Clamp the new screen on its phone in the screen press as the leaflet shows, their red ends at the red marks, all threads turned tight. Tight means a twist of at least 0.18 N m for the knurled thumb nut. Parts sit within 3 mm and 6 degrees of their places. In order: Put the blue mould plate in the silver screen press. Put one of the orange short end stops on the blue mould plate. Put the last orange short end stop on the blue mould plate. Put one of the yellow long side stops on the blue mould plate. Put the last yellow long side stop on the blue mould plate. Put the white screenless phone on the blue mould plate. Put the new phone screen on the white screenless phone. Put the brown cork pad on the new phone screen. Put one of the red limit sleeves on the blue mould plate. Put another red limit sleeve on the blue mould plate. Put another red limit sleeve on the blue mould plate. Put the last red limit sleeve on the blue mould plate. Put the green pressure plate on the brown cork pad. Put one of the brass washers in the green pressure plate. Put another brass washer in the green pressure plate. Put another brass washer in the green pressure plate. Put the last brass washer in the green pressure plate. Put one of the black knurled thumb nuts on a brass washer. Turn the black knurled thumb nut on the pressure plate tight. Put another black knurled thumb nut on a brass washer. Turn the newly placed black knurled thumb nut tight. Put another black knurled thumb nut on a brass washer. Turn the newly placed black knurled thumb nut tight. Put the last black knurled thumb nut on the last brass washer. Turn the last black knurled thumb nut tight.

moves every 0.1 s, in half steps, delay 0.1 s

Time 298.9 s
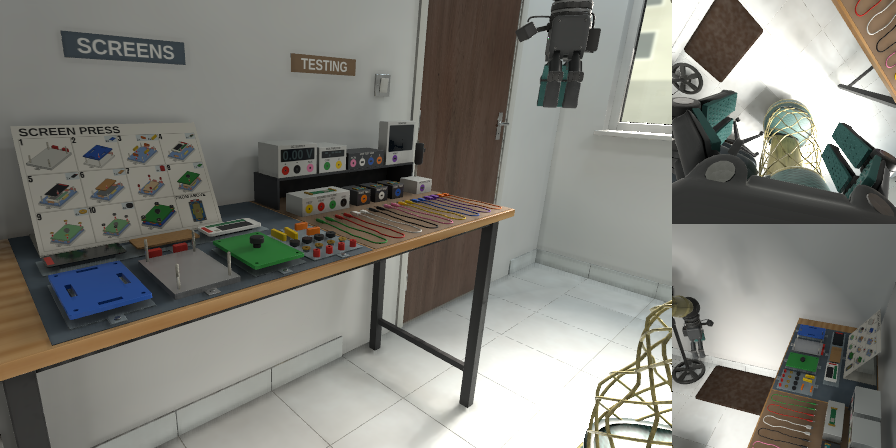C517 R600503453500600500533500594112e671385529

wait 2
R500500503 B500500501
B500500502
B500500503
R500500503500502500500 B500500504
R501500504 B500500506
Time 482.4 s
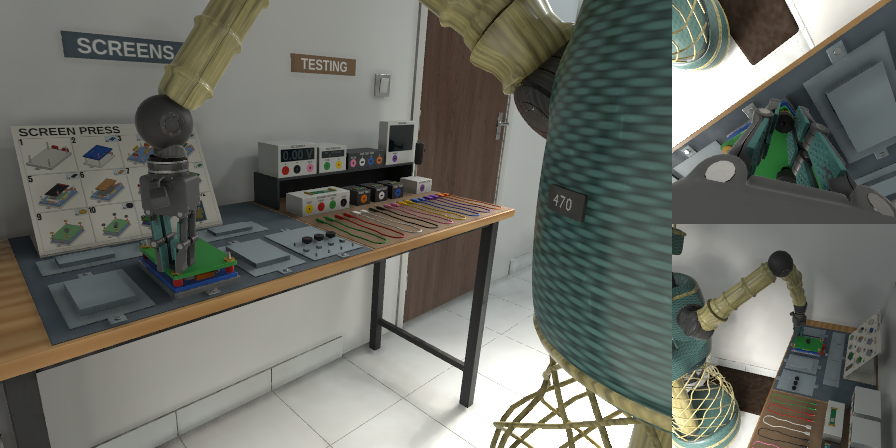C517 R432571425500600499403500523020e495419463

hold
hold
R500500500500498500510
R500500500500498500509
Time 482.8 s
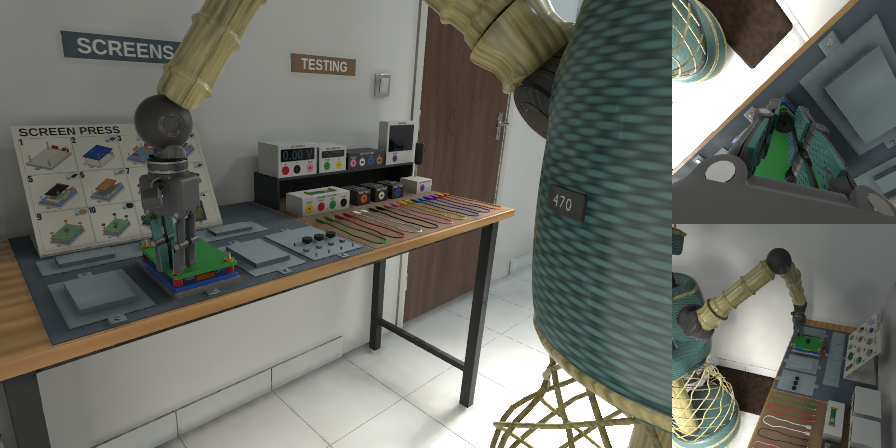C517 R432571425500600500404500529020e494417459

hold
hold
hold
R494502499
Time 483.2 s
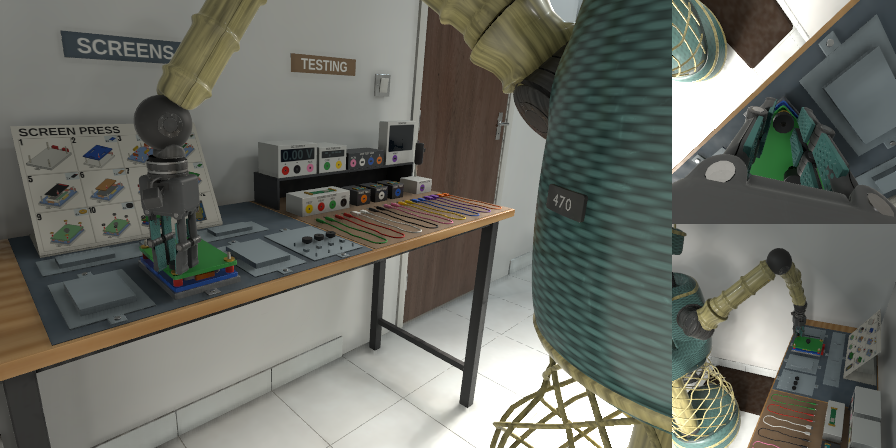C517 R432571425500600500404500529030e494417460

R490504500
R489502483e492508496
R490500462
R495500463
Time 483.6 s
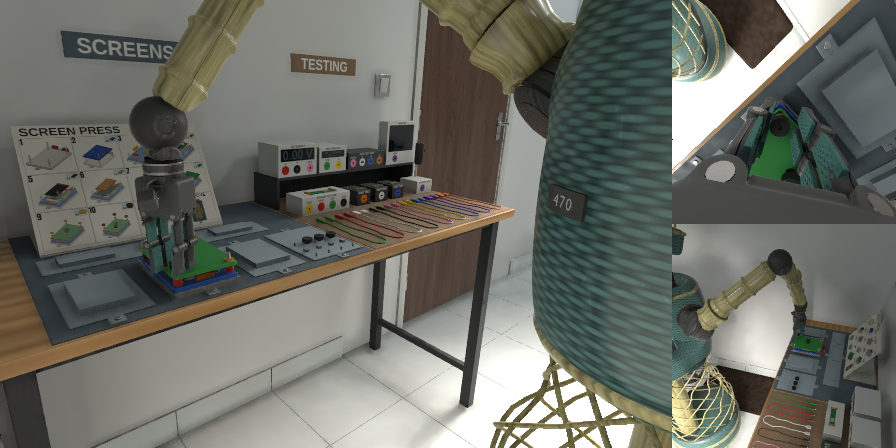C517 R430572423501600500404501528031e493418460

R508500478
R520500509
R523498538
R521498552
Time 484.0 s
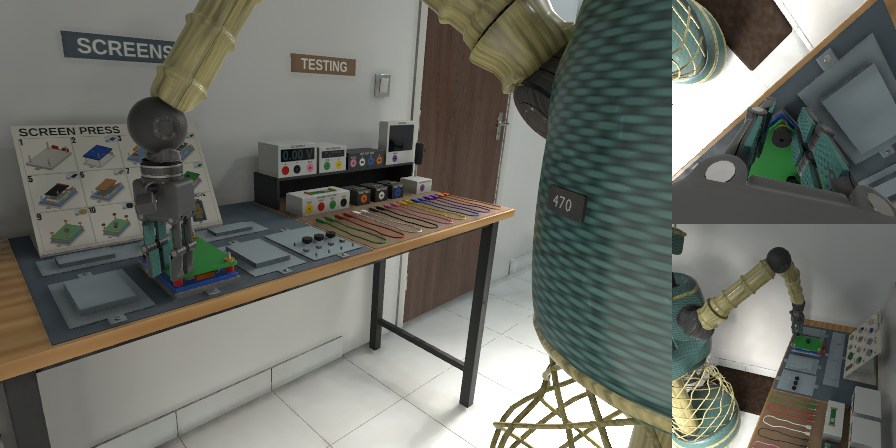C517 R432572421500600500404500528031e493418456

R520498553
R506498539
R494500518
R482500487
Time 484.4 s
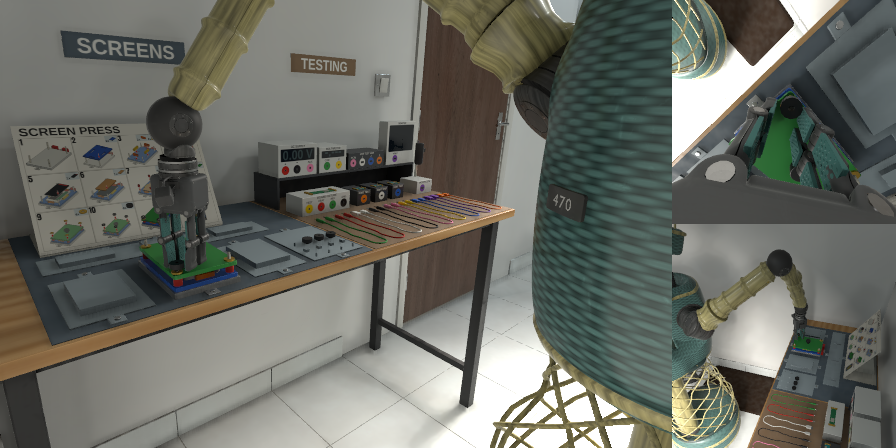C517 R434572430500600500404500528029e496417464

R480500462
R480500449
R484498446
R496498460
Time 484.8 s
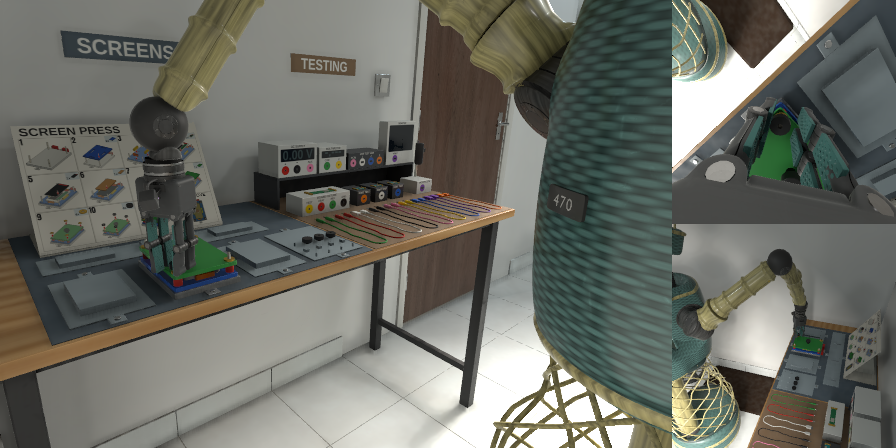C517 R431572424501600500404501528030e493419460

R508498481
R520500509
R523500535e516494533
R521500552
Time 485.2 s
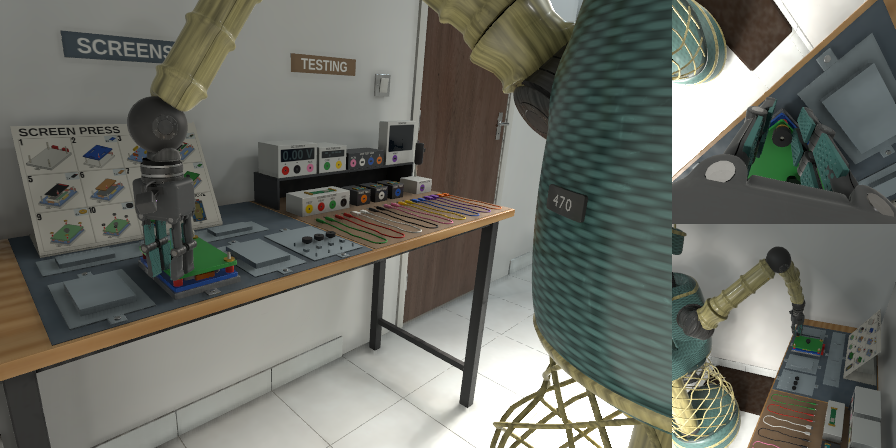C517 R431572420500600500404500528031e493417456

R520500556
R506498539
R494498518
R481498489
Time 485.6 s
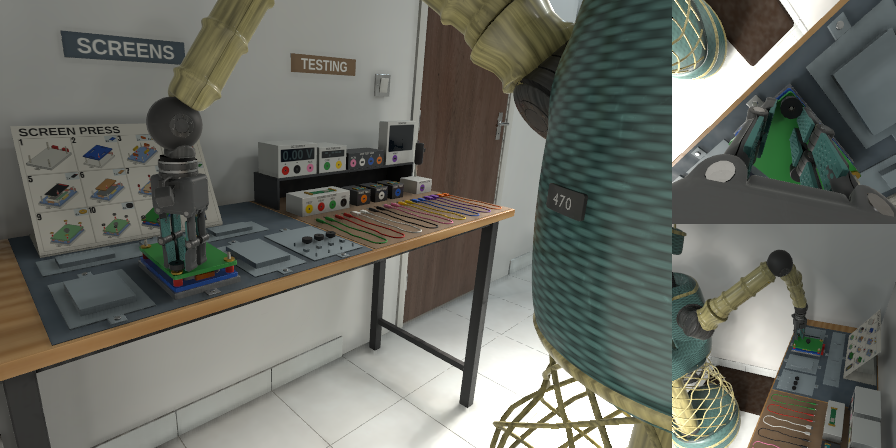C517 R434572430500600500404500528029e496417464

R480502462
R480500447
R483500444
R496498460
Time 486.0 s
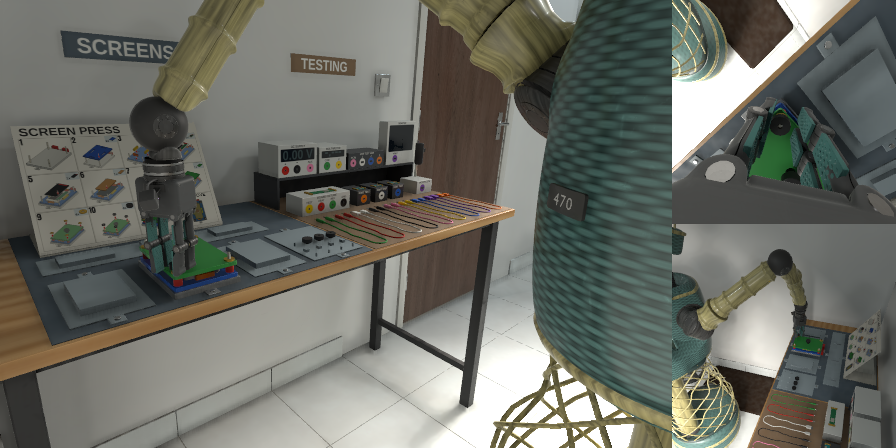C517 R430572423501600500404501528031e493419460

R509498482
R520500512
R522500536
R520500551
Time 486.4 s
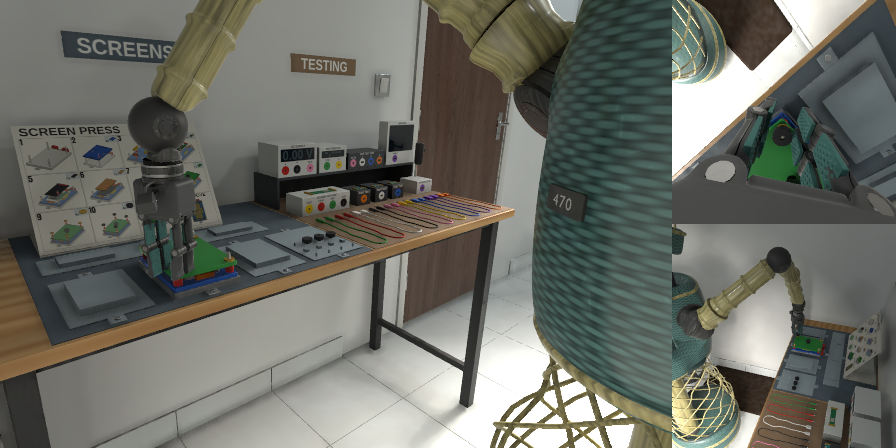C517 R432572421500600500404500528031e493417456

R520498553
R506498539
R492498519
R481498489
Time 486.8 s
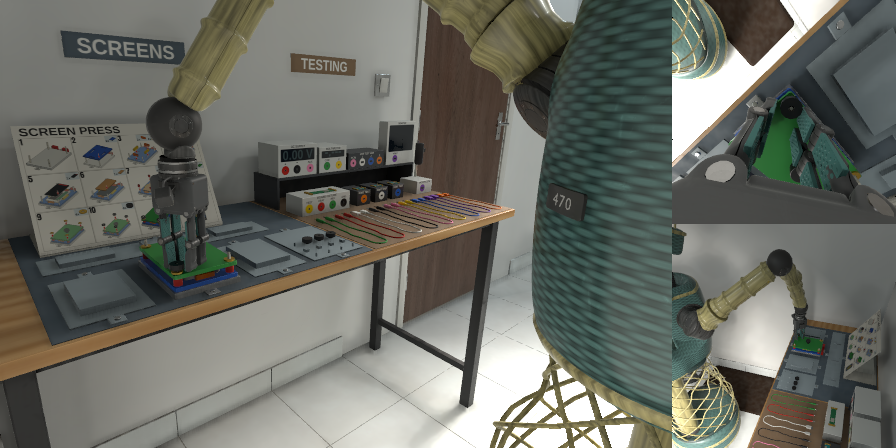C517 R434572431500600500404500528029e496417463

R480500462e484510480
R480500447
R483500444
R489498460
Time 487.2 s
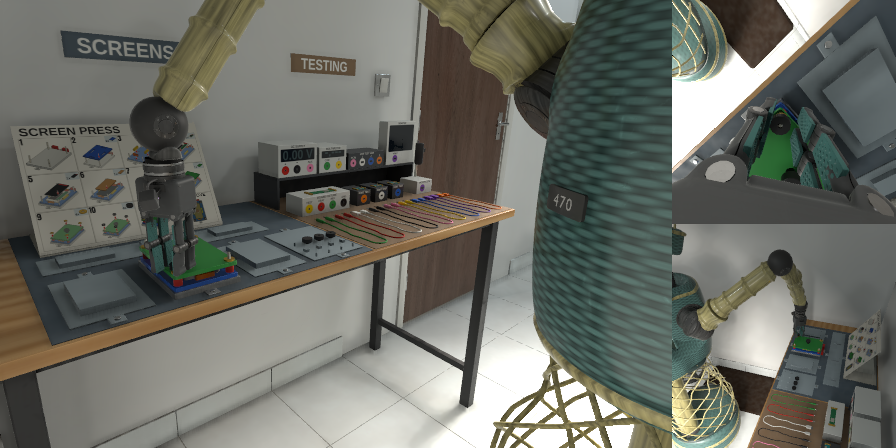C517 R431572424501600500404501528031e493419460

hold
hold
hold
R507500497
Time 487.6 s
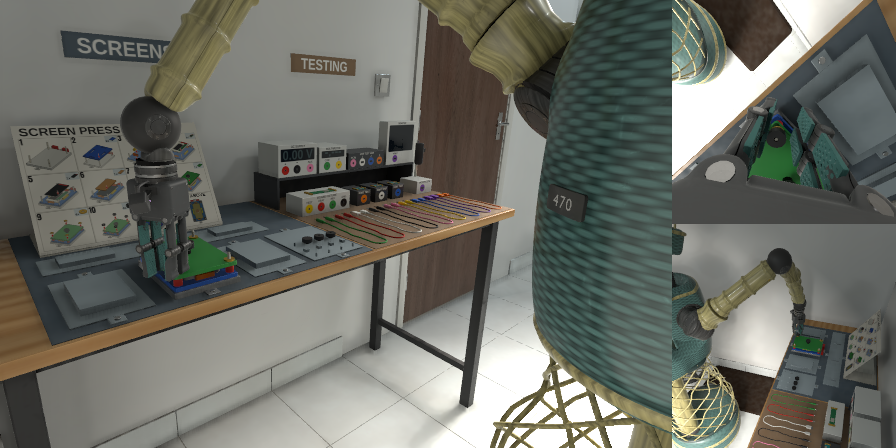C517 R429572419501600500404501529030e492419456

R517500499
R522498518
R521498539
R523500554
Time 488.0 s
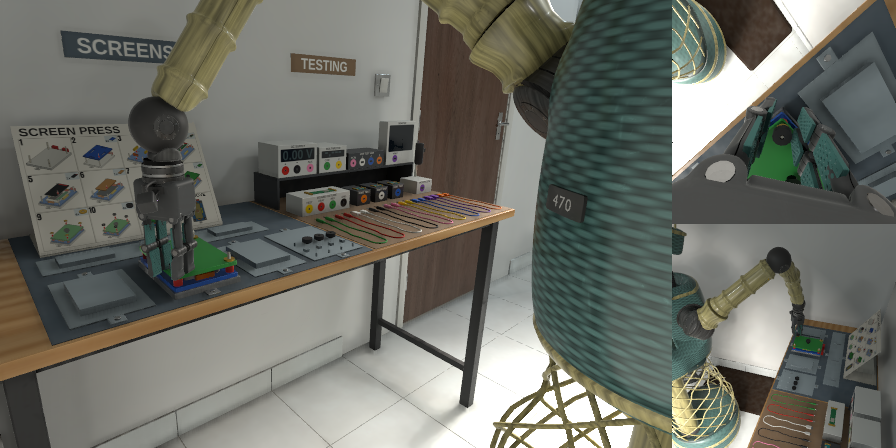C517 R432572422500600500404500528031e493417457

R517500553
R503498536
R490498513
R481500482
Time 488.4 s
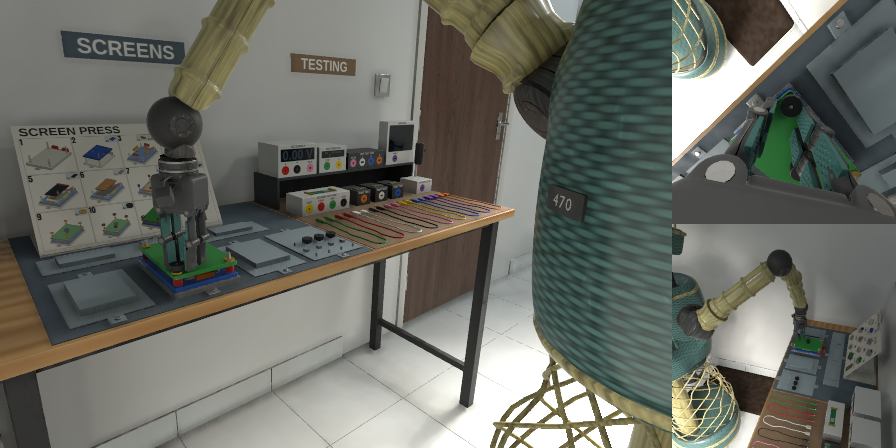C517 R434571431500600500404500528029e496417464

R479502458
R479500445
R484500446
R500500464
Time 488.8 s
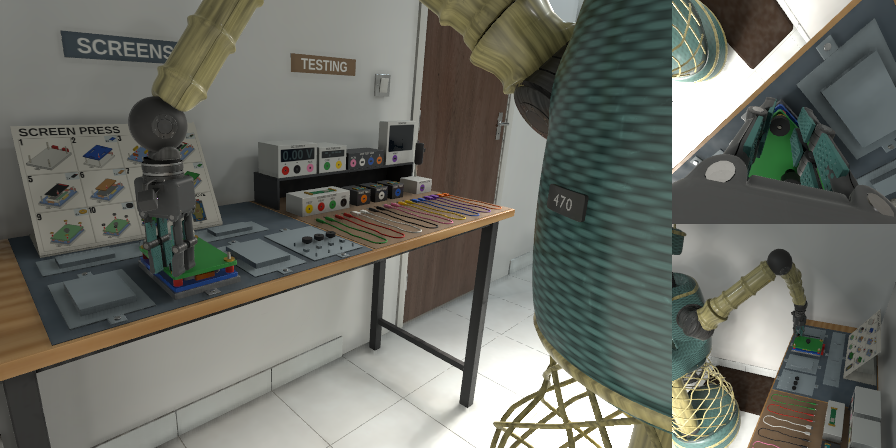C517 R430572422501600500404501528031e493418459

R513498487e503494495
R521498516
R521500539
R521500552
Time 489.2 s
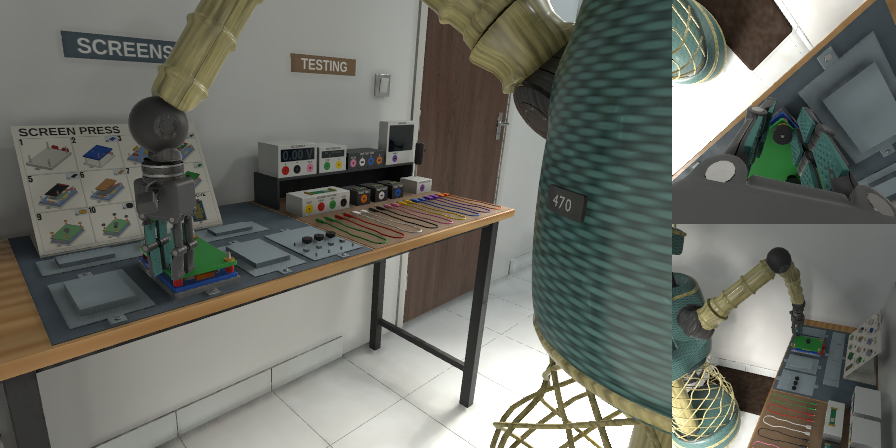C517 R432572422500600500404500528031e493417457

R517500553
R503498536
R490498513
R481500482
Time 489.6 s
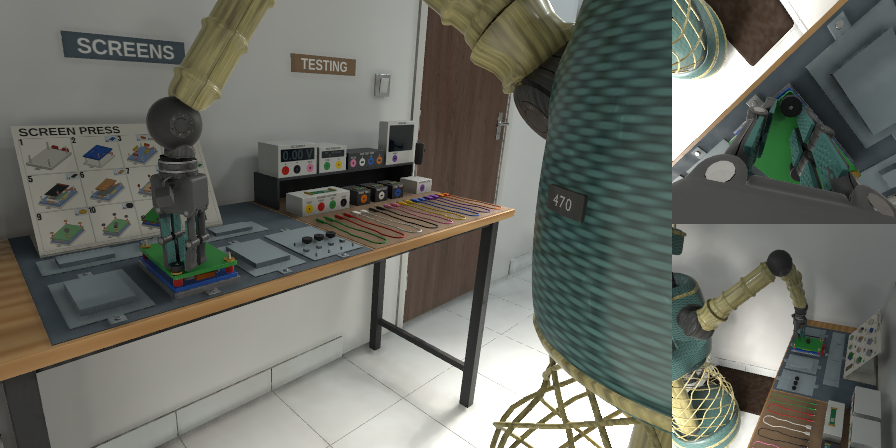C517 R433571431500600500404500528029e496417464

R483502463
R491500466
R502500483
R507500497
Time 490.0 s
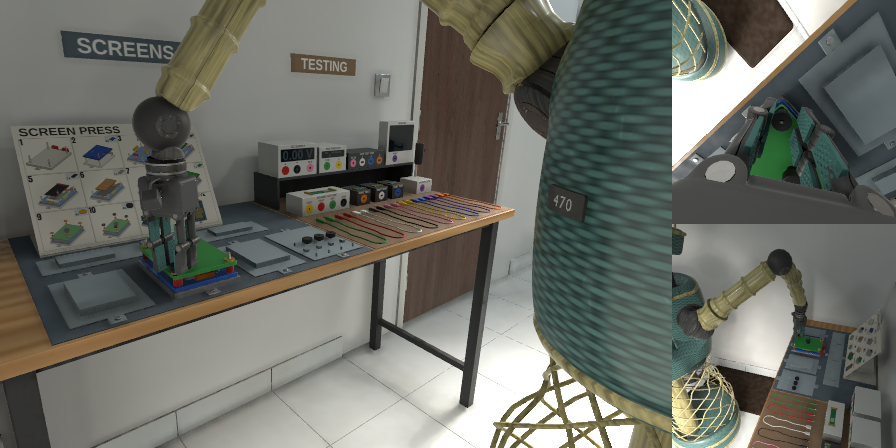C517 R431572425501600500404501528029e494418460

R504498499
hold
hold
R500500500500520500470
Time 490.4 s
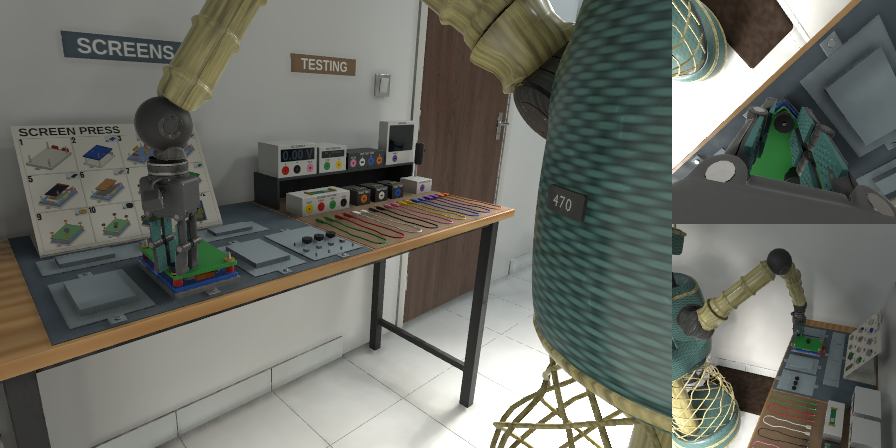C517 R432572425500600500404500528029e494418460

R501500502500538500500
R500498500500544500500
R502498499500544500500e499488473
R502498499500546500500
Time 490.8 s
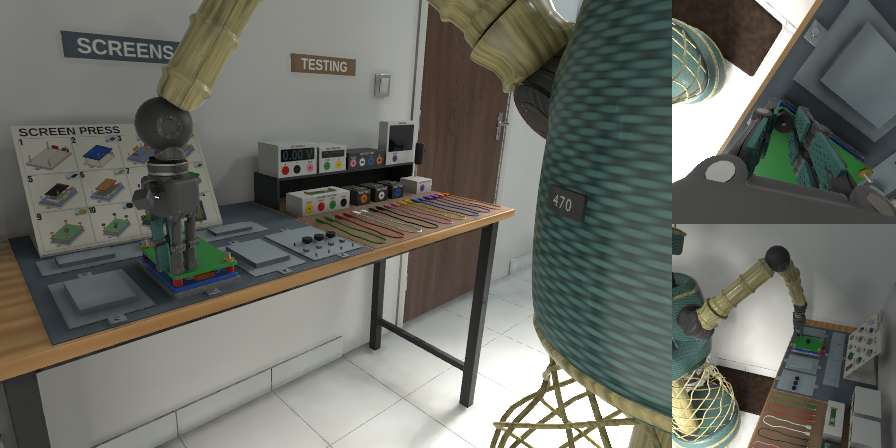C517 R432572425500600500415501553022e494416455

R502498499500544500500
R502498499500544500500
R502498499502544499500
R500498500502532499500
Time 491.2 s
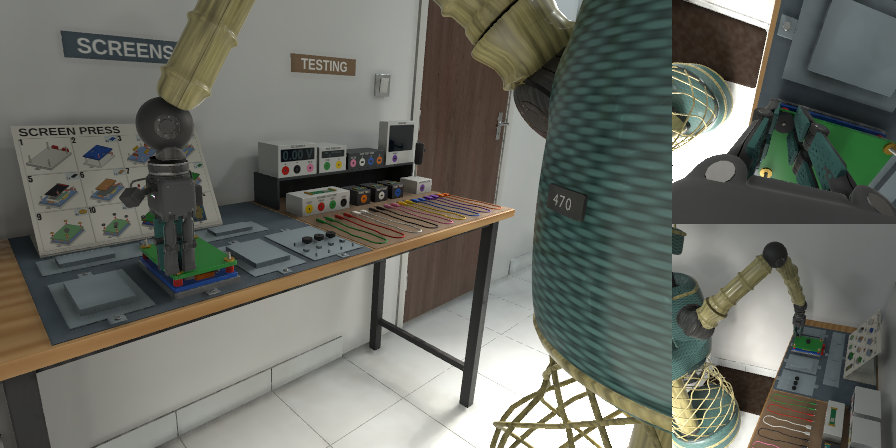C517 R432572425500600499434501575021e493414449

R502498499500522500500
R502498499501518502500
R500498500500516500500
R500498500500516500500
